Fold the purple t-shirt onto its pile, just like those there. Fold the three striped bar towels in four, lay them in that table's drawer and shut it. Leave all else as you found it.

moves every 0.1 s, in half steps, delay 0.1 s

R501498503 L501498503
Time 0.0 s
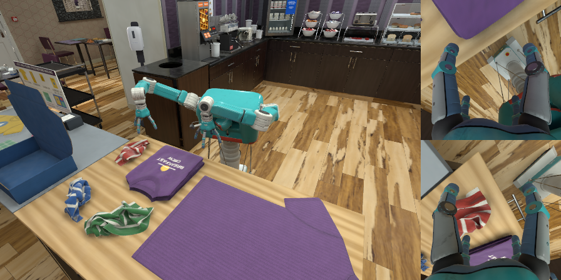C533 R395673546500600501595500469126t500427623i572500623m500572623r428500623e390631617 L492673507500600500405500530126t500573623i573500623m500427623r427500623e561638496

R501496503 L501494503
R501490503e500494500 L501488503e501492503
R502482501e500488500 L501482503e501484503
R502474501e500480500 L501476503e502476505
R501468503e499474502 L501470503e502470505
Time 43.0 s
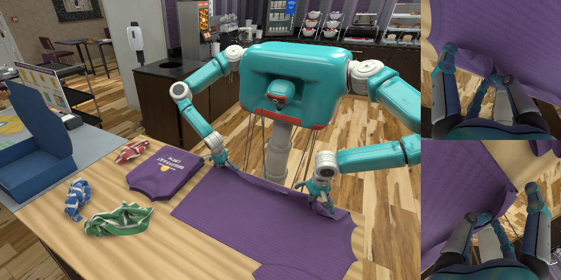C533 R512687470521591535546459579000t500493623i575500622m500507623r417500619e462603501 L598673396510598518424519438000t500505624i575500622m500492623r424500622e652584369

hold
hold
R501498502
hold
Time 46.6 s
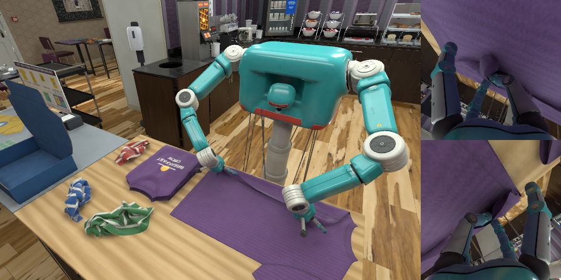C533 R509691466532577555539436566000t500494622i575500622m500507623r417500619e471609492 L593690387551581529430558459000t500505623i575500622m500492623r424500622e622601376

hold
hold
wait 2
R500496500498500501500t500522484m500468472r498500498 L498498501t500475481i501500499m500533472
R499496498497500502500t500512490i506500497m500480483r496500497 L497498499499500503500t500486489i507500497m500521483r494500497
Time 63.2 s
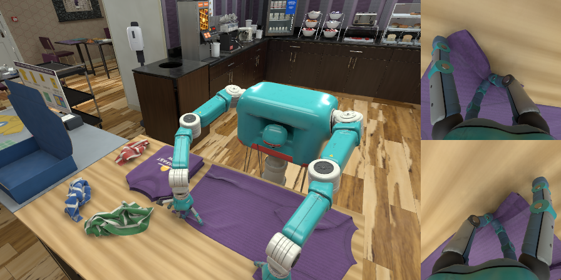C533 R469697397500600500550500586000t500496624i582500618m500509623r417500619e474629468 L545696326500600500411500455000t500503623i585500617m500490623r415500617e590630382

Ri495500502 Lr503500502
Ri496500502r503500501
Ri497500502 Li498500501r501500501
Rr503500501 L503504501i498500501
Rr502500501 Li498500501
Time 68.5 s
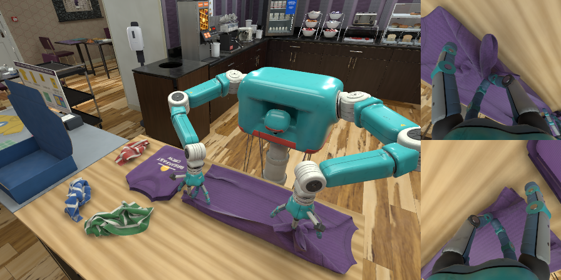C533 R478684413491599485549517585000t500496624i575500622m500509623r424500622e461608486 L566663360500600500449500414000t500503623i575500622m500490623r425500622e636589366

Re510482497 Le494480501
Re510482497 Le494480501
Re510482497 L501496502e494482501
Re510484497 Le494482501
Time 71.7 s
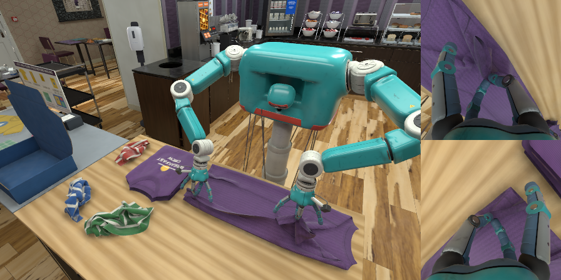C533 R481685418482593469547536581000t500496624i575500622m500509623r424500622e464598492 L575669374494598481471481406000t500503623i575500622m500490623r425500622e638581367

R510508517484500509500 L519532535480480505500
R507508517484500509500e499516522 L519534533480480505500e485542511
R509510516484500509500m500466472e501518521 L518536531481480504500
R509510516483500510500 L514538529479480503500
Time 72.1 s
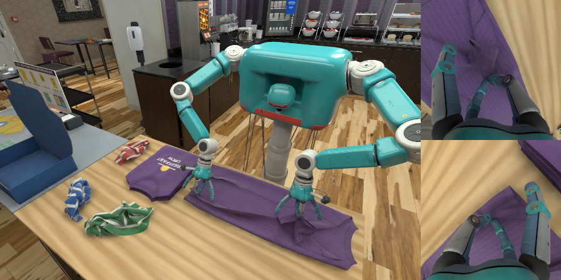C533 R483687421476588458544548576000t500496624i575500622m500509623r424500622e464602496 L578677380495594466486466407000t500503623i575500622m500490623r425500622e635590370

R508510514484500509500 L513540527478482502500
R509506507487500505500e502496492 L511538523478486502500
R505504504493500504500e499464463 L510534517480488502500
R500498500e500468468 L505518509
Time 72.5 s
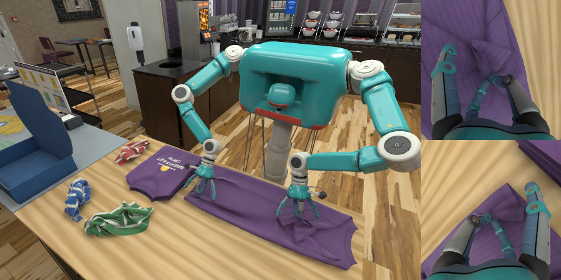C533 R484689423471581450541558571000t500496624i575500622m500509623r424500622e464602495 L581685386498587451498451413000t500503623i575500622m500491623r425500622e631602375

R498498501e500488488 L502504503497498499500
hold
hold
hold
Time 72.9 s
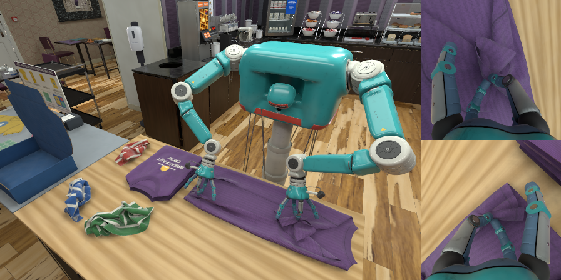C533 R484690423471581450540558571000t500496624i575500622m500509623r424500622e464600494 L581687386499586449499449414000t500503623i575500622m500491623r425500622e630603375

hold
hold
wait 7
L501498502
R502500503503500498500 L504502507
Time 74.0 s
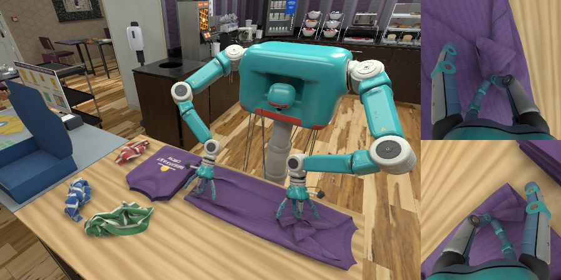C533 R484690423471581450540558571000t500496624i575500622m500509623r424500622e464600494 L581687386499586449499449414000t500503623i575500622m500491623r425500622e630603375

R503502505509502495500 L508506509500498500500
R505502504510500494500 L509508511
R504502502509500492500 L507510512500498500500
R503504505509500492500 L507508512
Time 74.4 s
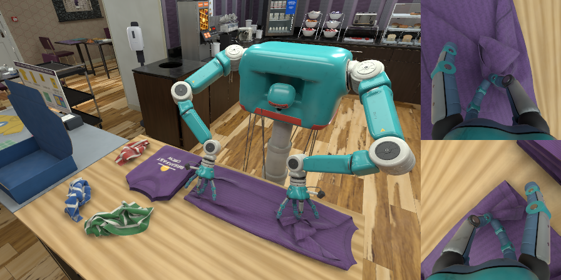C533 R484691424474585455543552574000t500496624i575500622m500509623r424500622e465599492 L583689388500586449500449414000t500503623i575500622m500491623r425500622e631605376

R503504505509500495500 L507506512501498502500
L505504509
R503496501502500499500
R501496502
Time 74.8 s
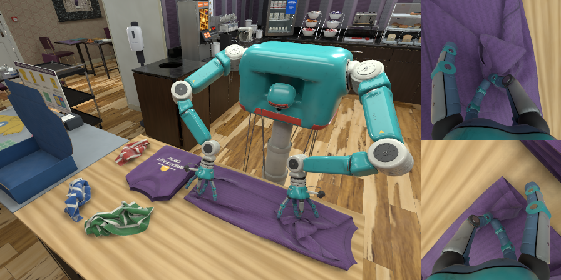C533 R485692424476588459544547576000t500496624i575500622m500509623r424500622e465598491 L584691390500586450501450414000t500503623i575500622m500491623r425500622e631607377

hold
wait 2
R501498502
R499500503
hold
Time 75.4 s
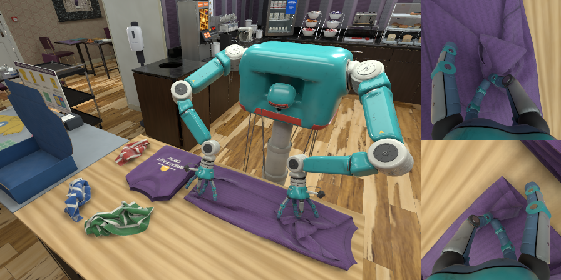C533 R485692425477588459545547576000t500496624i575500622m500509623r424500622e465598491 L584691390500586450501450414000t500503623i575500622m500491623r425500622e631607377

hold
hold
R501496502502500499500 L502496503502500499500
R503496501503500498500t500519485i503500498m500472478r497500499 L502496503504502500500t500483486i503500498m500528478r497500498
R503496501505500497500t500501495i511500494m500492492r489500494 L500496504506502499500t500501496i511500494m500509492r488500494
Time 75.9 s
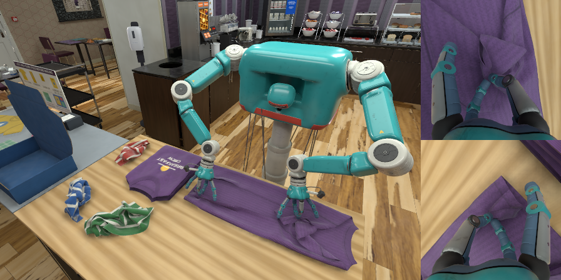C533 R485692425477589460545546577000t500496624i575500622m500509623r424500622e465598491 L584691390500587450501450413000t500503623i575500622m500491623r425500622e631606377

R504496502505500497500t500486498i517500490m500513499r483500490 L500498504506502499500t500515500i515500491m500488499r488500493
R502496503503500498500t500482500i514500491m500519501r485500490 L500498504504502500500t500518501i515500491m500482501r486500491
R502496503503500498500t500478501i510500492m500521503r490500493 L502496503504502500500t500522502i512500491m500479503
R504496502505500497500t500488501m500512502 L502496503504502500500t500512501m500488502r493500495
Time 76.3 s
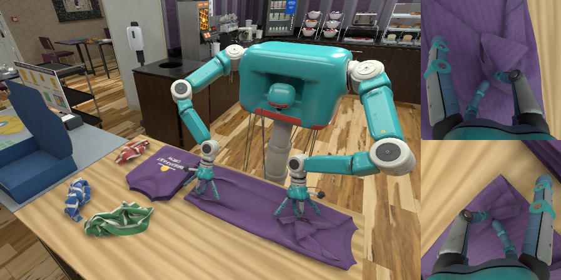C533 R485692425479590463546543578025t500481622i591500613m500520622r408500612e465596490 L584691391500589454499454411025t500519623i591500613m500480622r411500615e632605376

R504498502505500497500i502500498m500504500r497500497 L502496503504502500500t500505500m500496500
R504498502503500498500t500500501r497500498 L502496503507502500500i502500498r496500497
R502496503504500500500t500501500i503500498 Lr497500497
R502496503506500499500e501486490 L500498504504502500500
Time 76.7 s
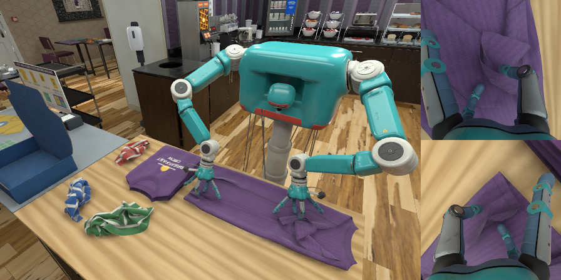C533 R486692426480592466547539579040t500473623i590500614m500527623r404500609e465596489 L584690391499591458498458409040t500527623i596500609m500473623r405500610e633604375

R501496502505500497500 L500498504506502499500r498500498
R501496502505500497500i503500497 L499496503506502499500r498500498
R501496502503500498500i503500497 L499496503504502500500r498500498
R501496502502500499500i503500497r498500498 L502496503503500501500r498500498
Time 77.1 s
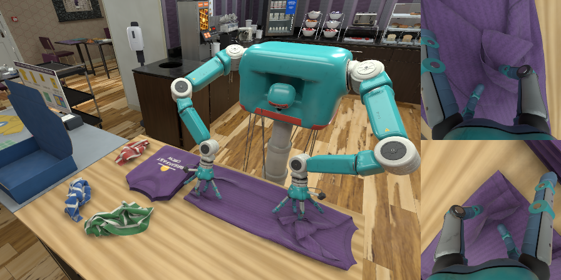C533 R486691426482594470547535581039t500474623i592500612m500527623r405500610e465594487 L584690392499592462496462408040t500527623i596500608m500473623r407500611e634603375

Ri506500495 Lr498500498
Lr498500498
R501498502
Ri502500498 Lr498500498
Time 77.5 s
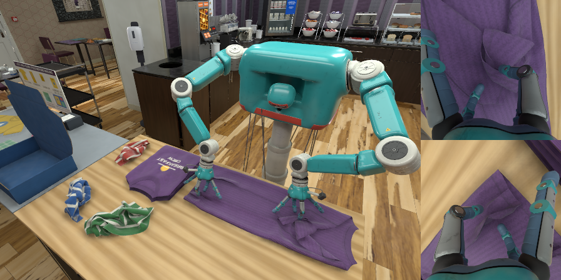C533 R486691426482594471547534581039t500474623i596500609m500527623r405500610e465594487 L584690392499593463497463407040t500527623i596500608m500473623r408500612e634603375

R501498502502500499500 L500498500502502499500r498500498
R501502502507500496500 L501502497509502499500r498500498
R500504500512500493500 L499504494516504500500
R501508497519500489500 L499508494522506498500e508480490
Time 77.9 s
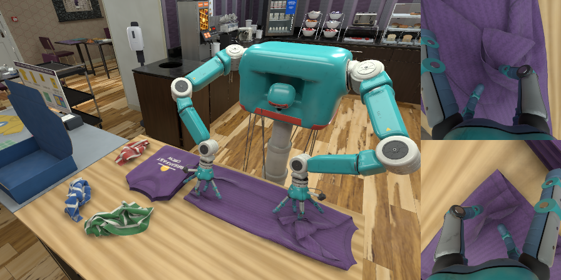C533 R486692426484595474548531582039t500474623i596500608m500527623r405500610e466593486 L584691392499594467495467406040t500527623i596500608m500473623r410500614e635602374

R501508497522500487500 L500508496527508498500r496500497e508480490
R499506498523500484500 L501506497530510499500e511480491
R501504502521500485500 L502504499527508498500
R505500504517500490500 L501500502521506499500r497500497
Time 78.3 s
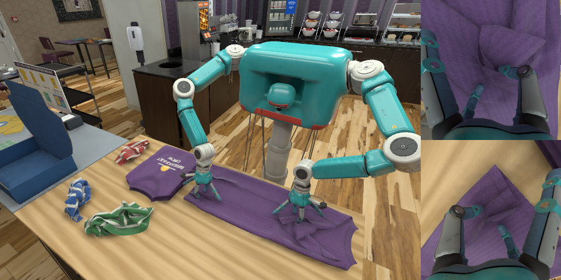C533 R485694426494599490550512586039t500474623i597500608m500527623r405500610e469593482 L584693391499599486489486402040t500527623i596500608m500473623r407500612e637598372

R508500509510498494500 L502498511513506499500r497500497
R509498516507500496500 L506498522509506499500r497500497
R511498523 L509500534506504499500
R514498529503500498500 L511498542504504500500
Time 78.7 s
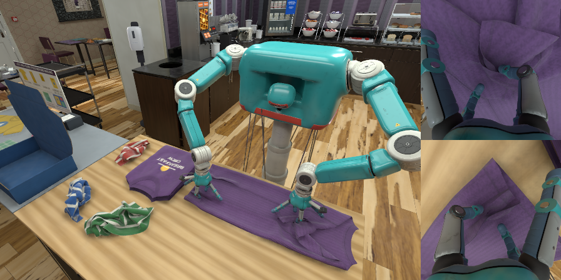C533 R487695428499600498551503586039t500474623i597500608m500527623r405500610e469594482 L584693394499600496485496401040t500527623i596500608m500473623r407500611e638598372

R517498529 L510498545504504500500
R517498529503500498500 L509498543504504500500
R517496529 L510498541e495508503
R517496529 L509496539502500499500
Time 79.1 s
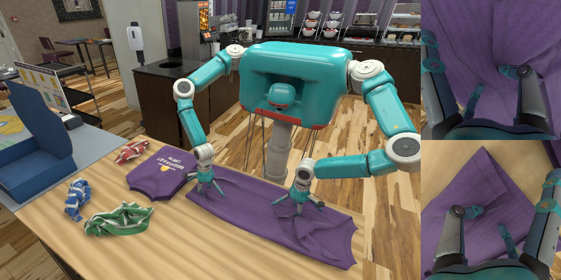C533 R491695434500600500550500586039t500474623i597500608m500527623r405500610e467593484 L586694403500600499482499402040t500527623i596500608m500473623r407500611e638600373

R517496529e491490505 L509494539
R517494529 L510494536
R518492527 L509494532500502500500
R514490524 L507492524500504500500
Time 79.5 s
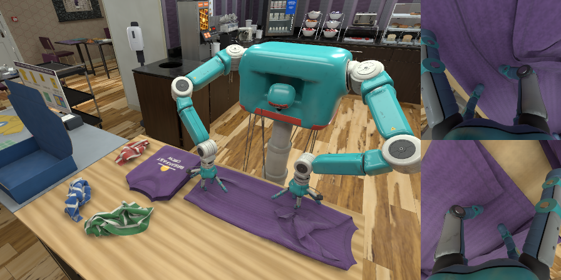C533 R494694441500600500550500586039t500474623i597500608m500527623r405500610e465591485 L588693411500600500482500402040t500527623i596500608m500473623r407500611e637602374

R509488520 L510490517500506500500
R509480516 L512484512500510500500
R511474515 L512476509500512500500
R510466513 L513468506500512500500
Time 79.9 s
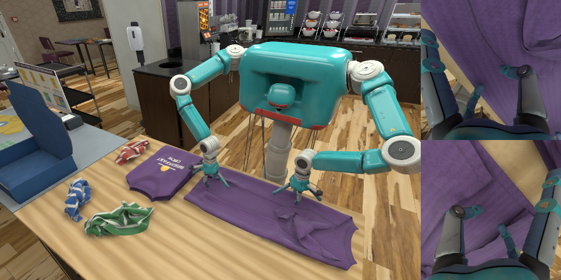C533 R497691445500600500551500586039t500474623i597500608m500527623r405500610e463588487 L590691415500600500476500403040t500527623i596500608m500473623r407500611e638601373

R507462512 L514466501500512500500e506472490
R505462509 L515464498500510500500e506468487
R504464507 L515466498500510500500
R503470505 L512472497500508500500
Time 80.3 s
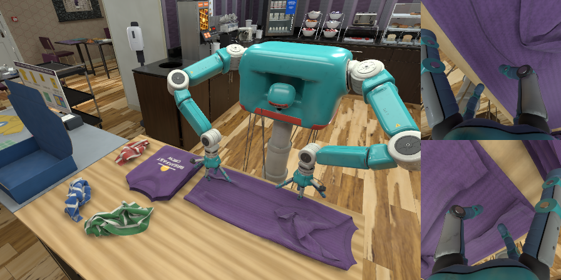C533 R498684447500600500551500586039t500474623i597500608m500527623r405500610e461583489 L593684415500600500469500405040t500527623i596500608m500473623r407500611e640595371

R499478503 L508478498500504500500
R501488502 L504488500500502500500
hold
hold
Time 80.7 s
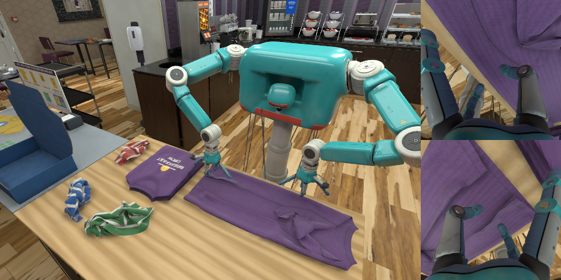C533 R498680447500600500551500586039t500474623i597500608m500527623r405500610e460581489 L594680414500600500465500406040t500527623i596500608m500473623r407500611e641593370

hold
B500500498
B498500492
B496500483
B495500474
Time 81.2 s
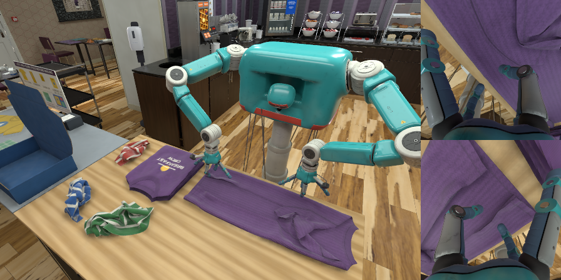C533 R498680448500600500552500586039t500474623i597500608m500527623r405500610e461581492 L594680414500600500464500407040t500527623i596500608m500473623r407500611e639593370

B494499467
R499498503 B492498460
L497498499 B490497452
B489496444
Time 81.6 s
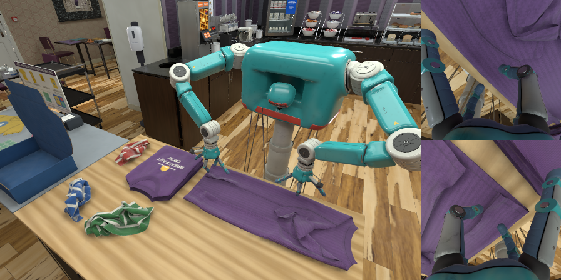C533 R497680459500600500560500580039t500474623i597500608m500527623r405500610e465582508 L589680416500600500455500410040t500527623i596500608m500473623r407500611e629593367

R501496502 B488495435
B487493427
B486492418
R500498503 B485490410
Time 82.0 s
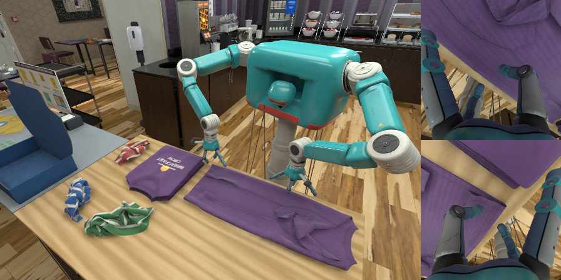C533 R497680477500600500571500570039t500474623i597500608m500527623r405500610e473581530 L582680420500600500442500418040t500527623i596500608m500473623r407500611e613593365

L499498501500502500500 B485489402
B485487395
B485486390
B486484388
